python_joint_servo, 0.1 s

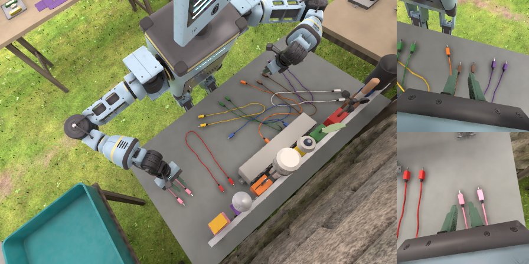R joints 104 95 -97 126 64 -47 31, 429 -436 55, 50 8 -86, 16 -99 0, 26. L joints 99 60 -73 131 115 -106 -103, 274 249 137, -51 0 -86, -1 100 1, 26. Torso joints 414. Base. Camera 680 -348 972, -40 14 -90, 61 78 -16
right.servo_j([1.815, 1.656, -1.690, 2.202, 1.111, -0.827, 0.546])
right.gripper.move(0.026)
left.servo_j([1.732, 1.043, -1.275, 2.295, 2.009, -1.856, -1.796])
left.gripper.move(0.026)
torso.move(0.414)
base.move(0.000, 0.000, 0.000)

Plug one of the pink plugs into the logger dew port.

right.servo_j([1.777, 1.577, -1.713, 2.142, 1.047, -0.785, 0.604])
left.servo_j([1.732, 1.043, -1.274, 2.295, 2.009, -1.856, -1.795])
